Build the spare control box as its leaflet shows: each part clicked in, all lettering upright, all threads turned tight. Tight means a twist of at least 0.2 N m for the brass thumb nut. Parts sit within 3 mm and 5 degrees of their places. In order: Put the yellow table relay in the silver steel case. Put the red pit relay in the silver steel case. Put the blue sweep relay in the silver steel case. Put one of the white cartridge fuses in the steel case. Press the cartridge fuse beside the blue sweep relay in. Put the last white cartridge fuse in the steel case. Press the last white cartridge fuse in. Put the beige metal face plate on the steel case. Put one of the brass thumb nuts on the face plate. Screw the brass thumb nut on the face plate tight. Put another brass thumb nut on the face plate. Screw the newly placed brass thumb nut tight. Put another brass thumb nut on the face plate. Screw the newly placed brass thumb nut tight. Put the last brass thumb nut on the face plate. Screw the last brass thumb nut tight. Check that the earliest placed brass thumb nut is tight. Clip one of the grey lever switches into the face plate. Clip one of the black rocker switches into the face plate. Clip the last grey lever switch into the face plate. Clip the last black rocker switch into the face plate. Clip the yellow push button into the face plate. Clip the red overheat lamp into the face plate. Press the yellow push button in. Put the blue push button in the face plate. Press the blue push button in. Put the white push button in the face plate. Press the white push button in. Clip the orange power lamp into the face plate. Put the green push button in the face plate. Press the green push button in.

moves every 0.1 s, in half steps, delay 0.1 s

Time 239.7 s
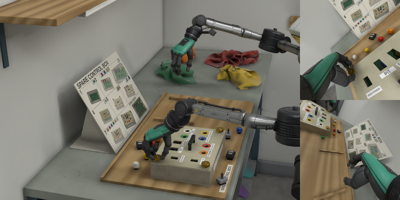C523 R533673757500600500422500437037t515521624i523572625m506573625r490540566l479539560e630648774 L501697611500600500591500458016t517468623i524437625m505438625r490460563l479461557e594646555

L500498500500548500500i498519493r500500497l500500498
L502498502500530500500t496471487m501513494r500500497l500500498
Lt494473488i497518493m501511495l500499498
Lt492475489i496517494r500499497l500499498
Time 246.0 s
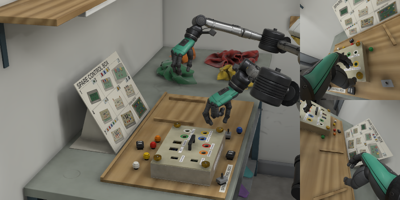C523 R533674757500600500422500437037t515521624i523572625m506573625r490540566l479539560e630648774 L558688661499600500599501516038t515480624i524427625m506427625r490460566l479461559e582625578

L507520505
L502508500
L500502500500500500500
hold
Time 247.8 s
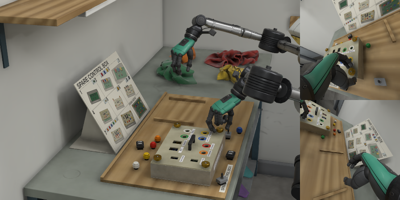C523 R533674757500600500422500437037t515521624i523572625m506573625r490540566l479539560e630648774 L560696662500600500598500521035t516478624i524428625m506429625r490460566l479461559e578626585

Lt500496499i499501500m500502499
Lt501489496i499503498m500506496r500499498l500500498
L502500500500502500500t503476490i498509496m499512494r500500497
L502498500500516500500t502479492m499511495r500500497l500500497
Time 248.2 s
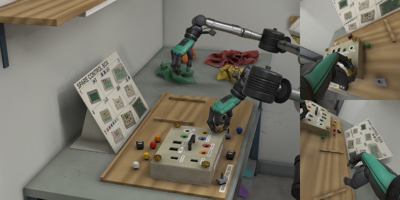C523 R533674757500600500422500437037t515521624i523572625m506573625r490540566l479539560e630648774 L560697662500600500598500521020t515470624i524436625m506435625r490460565l479461559e578626585

L500498500500534500500i499510497m500513495r500500497
L500498500500550500500t501481493r500500497l501499498e521512449
L500496500502560500500r500500497l501499498
L502496502502558500500t498480493m499511496r500500497l501499498
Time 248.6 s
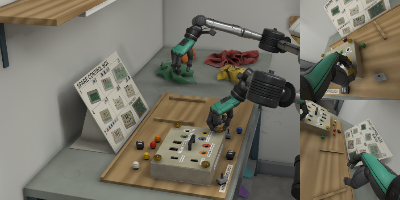C523 R533674757500600500422500437037t515521624i523572625m506573625r490540566l479539560e630648774 L560697662500600500600500498016t518468623i524437624m506436624r490460561l479460556e580628579

L502498502502550500500t497477491i498511497m499511496l500500498
L502498502500530500500t495474489i498513496m500512495r500499497l500500498
Lt495472487i498515495m500513494l500500498
Lt493473488l500499498
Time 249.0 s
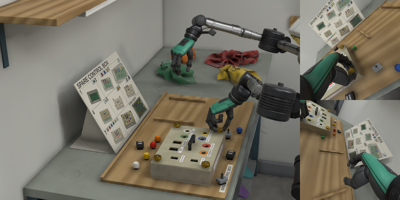C523 R533673757500600500422500437037t515521624i523572625m506573625r490540566l479539560e630648774 L560697662500600500593500464014t522466623i524437625m505438624r490460558l479460553e584633569

Lr499499499
L500496500502504500500t493473488i497513495m501514494
L500498500502518500500
L500498500500534500500t492474488i497512496r500498499e517510474
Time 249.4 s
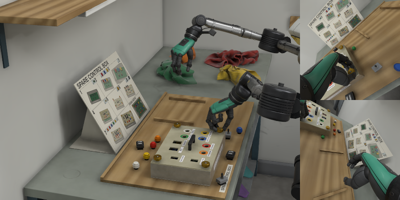C523 R533674757500600500422500437037t515521624i523572625m506573625r490540566l479539560e630648774 L560697662500600500593500463013t521466623i525439624m504438624r490458556l478459551e585634568

L502498500500552500500
L500498500502564500500t490475488i498511496m501513494
L500496500502562500500t488476489
L500496500502552502500t486477489i498510496
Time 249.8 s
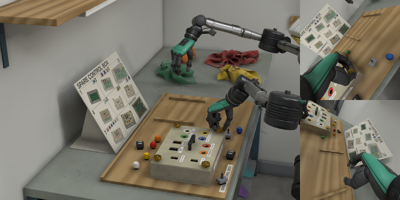C523 R533674757500600500422500437037t515521624i523572625m506573625r490540566l479539560e630648774 L560697662500600500575500433012t524465623i524439624m504438625r490457556l478459551e589638561

L497496496500530502500
Lt497475489i498509497m500516493
hold
hold
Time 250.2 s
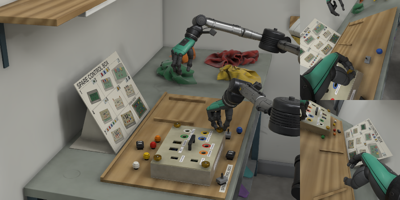C523 R534674757500600500422500437037t515521624i523572625m506573625r490540566l479539560e630648774 L560697663500600500556501417007t522462622i523444623m505437625r490457556l478459551e591640559

L495488495t495484493i499507497m501515494
L495480495t494488495i499506498m501513495
L495472495t493491497i499505499m501513495
L495470495t492494498i500503499m501512495e506486499
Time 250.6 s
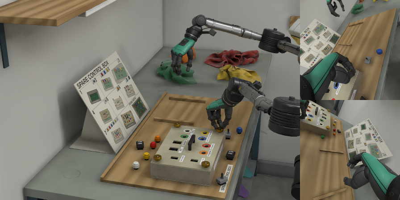C523 R533674757500600500422500437037t515521624i523572625m506573625r490540566l479539560e630648774 L560696663500600500556500417000t525456620i523445623m505438626r490457556l478459551e591640559

L501484494t493512504i501496502m501497501r500503510l501502508
hold
L500500500
Lm500498501l500500502
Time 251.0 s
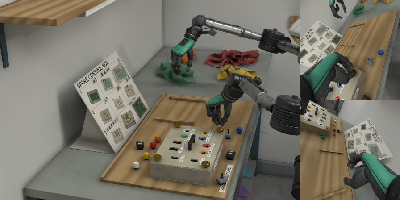C523 R533674757500600500422500437037t515521624i523572625m506573625r490540566l479539560e630648774 L560692662500600501556501417006t516462623i523441625m506442624r490460563l479461557e592638558

Lt500504500i500497500m500497500r500500501
Lt500508500i500491500m500492500
Lt500512500i500487500m500488500
hold
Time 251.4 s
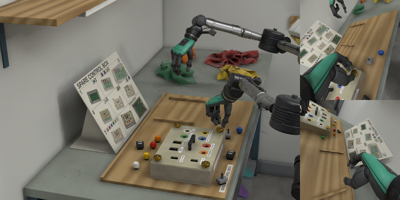C523 R533674757500600500422500437037t515521624i523572625m506573625r490540566l479539560e630648774 L560692662500600500556501417018t515469624i523437625m506437625r490460566l479461559e592638559

Lt500506500
hold
hold
hold
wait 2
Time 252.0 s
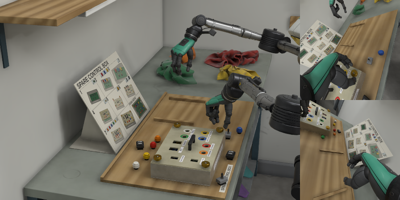C523 R533674757500600500422500437037t515521624i523572625m506573625r490540566l479539560e630648774 L560692662500600500556500417037t515479624i523427625m506427625r490460566l479461559e592638559

L500506500
L500512500
L502514498
L502514498
L500516498
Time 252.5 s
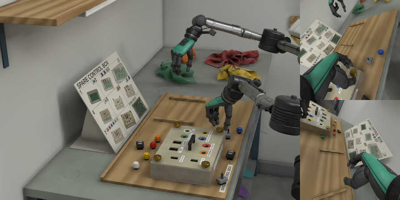C523 R533674757500600500422500437037t515521624i523572625m506573625r490540566l479539560e630648774 L560694662500600500556500417037t515479624i523427625m506427625r490460566l479461559e591639559

L500514498
hold
L502502500500500498500
hold
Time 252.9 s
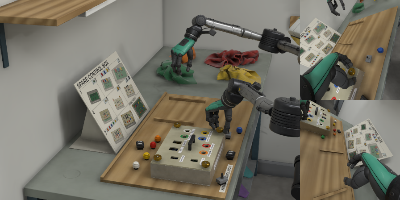C523 R533674757500600500422500437037t515521624i523572625m506573625r490540566l479539560e630648774 L559697662500600500556500417037t515479624i523427625m506427625r490460566l479461559e591640558

hold
Lt500497500i500503500m500502500
Lt500492500i500508500m500508500
Lt500488500i500512500m500512500
Lt500497500i500502500m500501500
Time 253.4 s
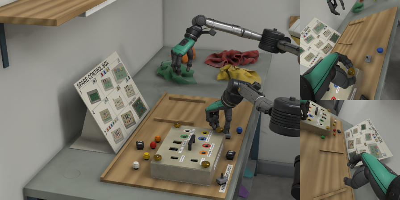C523 R533674757500600500422500437037t515521624i523572625m506573625r490540566l479539560e630648774 L560697662501600500556500417031t515476624i523430626m506430625r490460566l479461559e591640559

Lt501487496i499506498m500505497r500500498l500500499
Lt503476491i499511496m499511495r500500497l500500497
Li499511496r500500497l501500497
Lt502480493i499511497r500500497
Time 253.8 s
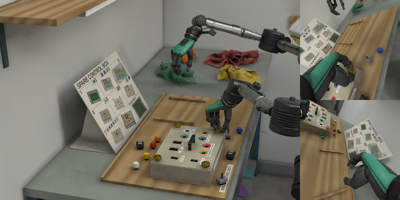C523 R533674757500600500422500437037t515521624i523572625m506573625r490540566l479539560e630648774 L560697662501600500556500417018t516468623i523436625m506435624r490460564l478461558e591640559

Lt501480493m500511496r500500497l501499498
Lr500500497l500500498
L500498500500504500500t501479492r500500497l500500498
L500498500500524500500r500499497l500500498
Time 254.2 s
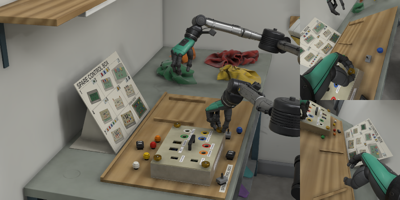C523 R533674757500600500422500437037t515521624i523572625m506573625r490540566l479539560e630648774 L560697662501600500556500417017t516468623i524437625m506436625r490460561l479460555e591640559

L500498500500548500500
L500498500500568500500t500475491i498512496m500511496r500499498l500499498
L500498500502580500500t499471488i497515495m500513495
L498498500502582502500t498470486i497516494m500513494r499499498
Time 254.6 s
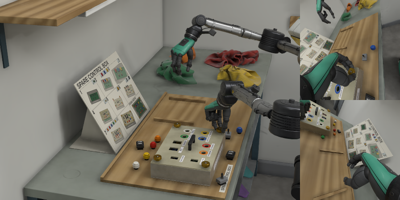C523 R533674757500600500422500437037t515521624i523572625m506573625r490540566l479539560e630648774 L560697661501600499528499404016t519468624i524437625m505437624r490459558l479460553e591642559

L500498502502576500500t496471487l500499499
L504498501502552500500i498518493r500499499
Lt491472488r500498499
Lt489473487m501508495
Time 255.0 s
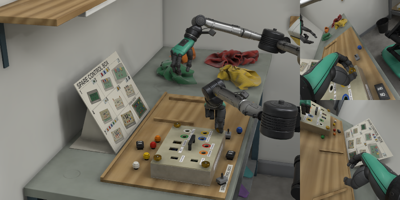C523 R533674757500600500422500437037t515521624i523572625m506573625r490540566l479539560e630648774 L559697662500600500478501403013t524466623i523436625m505441624r490458556l478458551e586644563

Lt488474488i497517494m501508496
Lt493477490i497515494m501507496
Lt494490497i499507498m501503498
Lt500501500i501500500m500499500
Li501499500
Lt499502500i500499500m500498500
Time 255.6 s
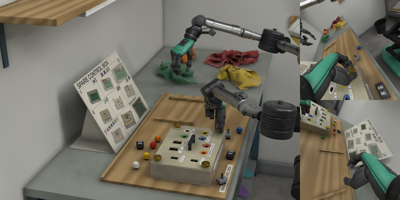C523 R533674757500600500422500437037t515521624i523572625m506573625r490540566l479539560e630648774 L559697662500600501476501403015t526467623i524434625m504440624r490457555l478458551e586644563

L506498501498502500500t499502500i500498500m500497500
Lt499503500i500497500m500495500
Lt494510501i500493500m501489501r500500503l500502504
Lt492509501i500495500m502490501r500502506l500501503
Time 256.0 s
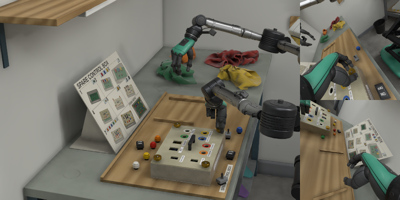C523 R533674757500600500422500437037t515521624i523572625m506573625r490540566l479539560e630648774 L559697662500600500475500403022t525471623i524432625m504436624r490457556l478458551e585644564

Lt493507501r500504505l501502506
Lt496502500r500502505l501501504
Lt498501500i499500500r500499503l500500503
Lt498500500r500499503l500500502
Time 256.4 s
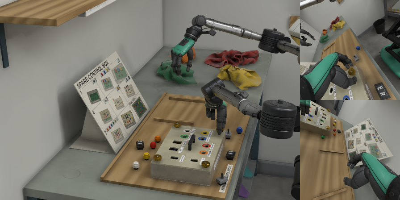C523 R533674757500600500422500437037t515521624i523572625m506573625r490540566l479539560e630648774 L559697662500600500475500403037t517479624i524427625m506427625r490460563l479461557e585644564

Lr500500502
Lt499500500
L502496500r500501501l501500501
L502490500
L500484500r500500501
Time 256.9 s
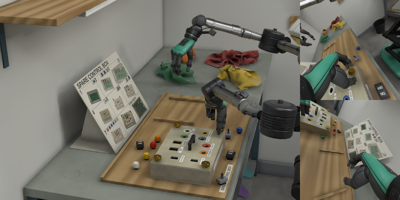C523 R533674757500600500422500437037t515521624i523572625m506573625r490540566l479539560e630648774 L559696662500600500475500403037t515479624i523427625m506427625r490460565l478461559e585644564

L500478500
L500478500
L500482498
L500490500
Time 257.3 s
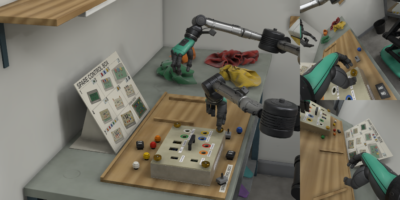C523 R533674757500600500422500437037t515521624i523572625m506573625r490540566l479539560e630648774 L559692662500600500475500403037t515479624i523427625m506427625r490460566l479461560e586643563

hold
hold
L505490505t500501500i500499500m500499500
L511484514t500504500i500497500m500497500
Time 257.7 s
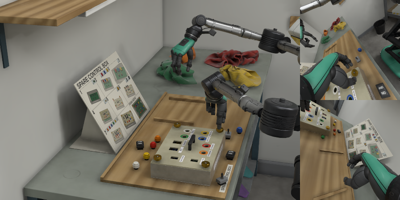C523 R533674757500600500422500437037t515521624i523572625m506573625r490540566l479539560e630648774 L559691662500600500475500403037t515479624i523427625m506427625r490460566l479461560e586643564

L524486538
L536496560500498500500
L542516569e474480542
L541534565e472486544
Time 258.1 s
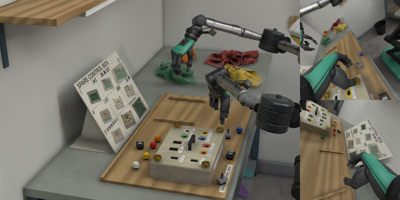C523 R533674757500600500422500437037t515521624i523572625m506573625r490540566l479539560e630648774 L564689669500600500476500403043t515482624i523425625m506424625r490460566l479461560e583641568

L529548545e478498533
L517556523
L505544507
L502528500
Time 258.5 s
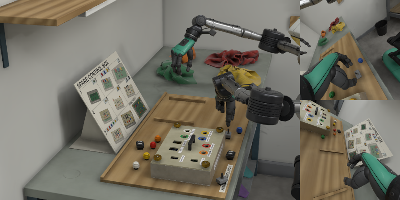C523 R533674757500600500422500437037t515521624i523572625m506573625r490540566l479539560e630649774 L571699680500600499476500403044t515483624i523424625m506424625r490460566l479461560e578640576

L502512500
hold
hold
hold
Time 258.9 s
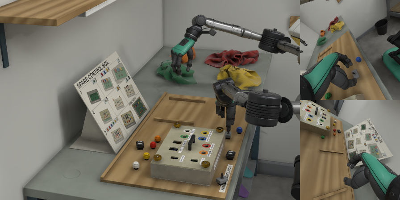C523 R533674757500600500422500437037t515521624i523572625m506573625r490540566l479539560e630648774 L571702680500600500476500403044t515483624i523424625m506424625r490460566l479461560e577641576

L498506498
L496514499
L496520499
L496524501
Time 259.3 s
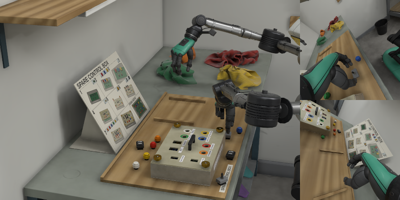C523 R533674757500600500422500437037t515521624i523572625m506573625r490540566l479539560e630648774 L570705680500600500476500403044t515483624i523424625m506424625r490460566l479461560e577642576

L498526500
L502526500
L502518500
L500512500e499496504
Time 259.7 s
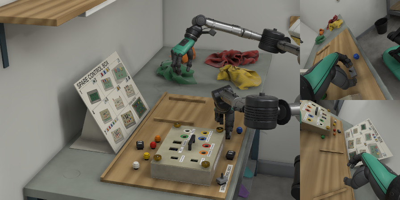C523 R533674757500600500422500437037t515521624i523572625m506573625r490540566l479539560e630649774 L570710680500600500476500403044t515483624i523424625m506424625r490460566l479461560e576644577

Le500498500
hold
hold
hold
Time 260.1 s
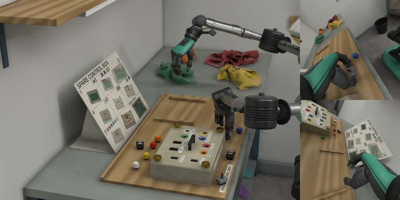C523 R533674757500600500422500437037t515521624i523572625m506573625r490540566l479539560e630648774 L570711680500600500476500403044t515483624i523424625m506424625r490460566l479461560e576644577

Lt500496500i500503500m500503500
Lt500494500i500505500m500505500
Li500505500
Lt500496500i500505500m500505500
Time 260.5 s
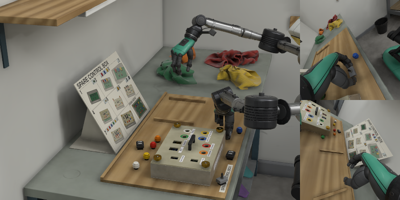C523 R533674757500600500422500437037t515521624i523572625m506573625r490540566l479539560e630648774 L570711680500600500476500403036t515478624i523428625m506428625r490460566l479461560e576644577

Lt500496500i500505500m500505500
Lt500501500i500503500m500505500
Lt500497499m500501499
Lt501492498i500503499m500502499r500500498l500500498
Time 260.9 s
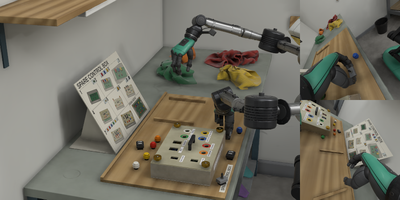C523 R533674757500600500422500437037t515521624i523572625m506573625r490540566l479539560e630648774 L570711680500600500476500403032t515478625i524432626m506432626r490460566l479461560e576644577

Lt501487497i500504498m500503498r500500497
Li499505499r500500497l501500497
L502496500i499506499m500505499r500500497
L502484500m500505499r500500497l501500498
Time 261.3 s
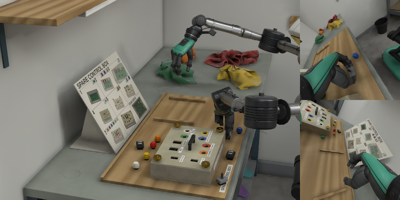C523 R533674757500600500422500437037t515521624i523572625m506573625r490540566l479539560e630648774 L570711680500600500476500403030t515476624i524431625m506431625r490460563l479461557e576644577

L500466498r500500497l500500498
L494438491500494500500r500500497l500500498e513478485
L488414480500488500500e523468473
L475406458500474500500r500499497l500499498e540470453
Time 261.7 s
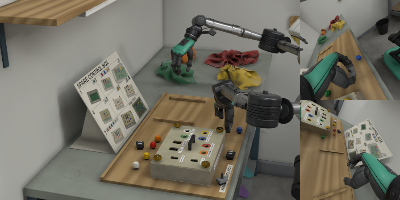C523 R533674757500600500422500437037t515521624i523572625m506573625r490540566l479539560e630648774 L569701678500600500479500402030t515476624i524431626m506431625r490460559l479461554e578642575

L465414436500460500500
L457430417498448500500
L449444406498442500500r499499499l500499498
L446458401498438500500
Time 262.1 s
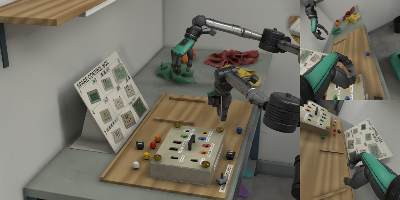C523 R533674757500600500422500437037t515521624i523572625m506573625r490540566l479539560e630648774 L561684663500600500511500401030t515476624i524431626m506431625r490459557l479460552e588638562

L445468399498436500500
L443478397498434500500r500499499
L442488393498434500500
L442496393498434500500
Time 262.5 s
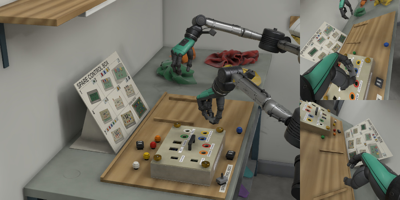C523 R533674757500600500422500437037t515521624i523572625m506573625r490540566l479539560e630648774 L549678641500600501556500417030t515476624i524431626m506431625r490458556l478459551e601645550

L442504393498434500500
L443520395498434500500
L446536403498440500500
L461552426498456500500
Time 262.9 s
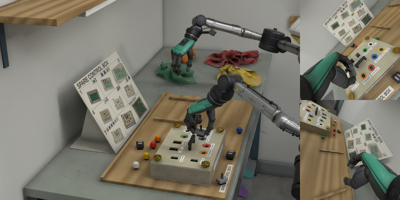C523 R533674757500600500422500437037t515521624i523572625m506573625r490540566l479539560e630648774 L536680619500600501588500453030t515476624i524431626m506431625r490458556l478459551e610653544

L475562454498472500500e515520495
L487554478498486500500e509516496
L496536493498494500500e506510499
L500514500e502502500
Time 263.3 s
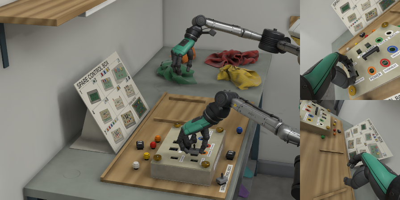C523 R533674757500600500422500437037t515521624i523572625m506573625r490540566l479539560e630649774 L531692610500600501596500470030t515476624i524431626m506431625r490458556l478459551e614657543

L502504502e500500500
Le500500500
hold
hold
L500502498500500502500
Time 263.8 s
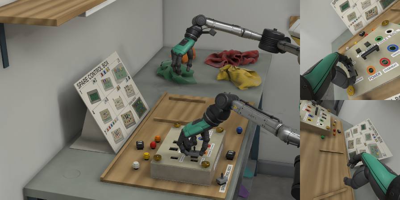C523 R533674757500600500422500437037t515521624i523572625m506573625r490540566l479539560e630649774 L531693610500600500596500471030t515476624i524431626m506431625r490458556l478459551e614657543

L499504496503498504500
L502508498503498504500
L502508500
L500508500
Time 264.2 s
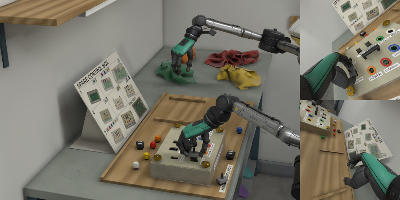C523 R533674757500600500422500437037t515521624i523572625m506573625r490540566l479539560e630649774 L531694610498600501596502472030t515476624i524431626m506431625r490458556l478459551e615658542

L500506500
L500508500
L500508500
L500508500
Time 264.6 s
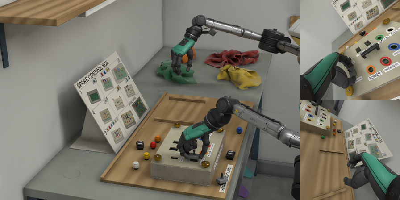C523 R533674757500600500422500437037t515521624i523572625m506573625r490540566l479539560e630649774 L531696610498600501596502472030t515476624i524431626m506431625r490458556l478459551e616658542

L502506500
hold
L500500500
hold
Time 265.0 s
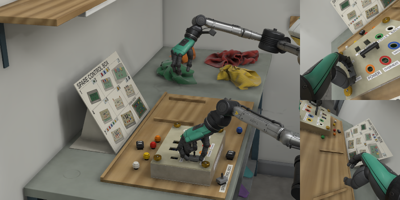C523 R533674757500600500422500437037t515521624i523572625m506573625r490540566l479539560e630649774 L531697610498600502596502472030t515476624i524431626m506431625r490458556l478459551e616659542

hold
Lt501492499i500505499r500499500
L500496500t500497500i500502500m500501500r500499500
Lt500501500i500499500m500499500r500501500
L502496500i500498500m500498500r500501500
L502492500t500501500i500498500m500498500
